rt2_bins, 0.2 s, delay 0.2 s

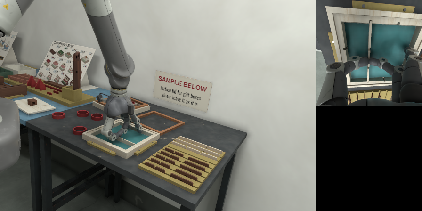R 492 191 19, 6 6 -100, 87 48 8, 0, tips 0 -13 157, 30 104 173, 0 9 159, -30 104 173. Camera 175 -613 447, 49 81 -31, 87 -48 11

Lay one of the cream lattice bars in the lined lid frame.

0 133 124 135 128 128 128 240 128 127 128 128 136 123 128 129 128 128 136 123
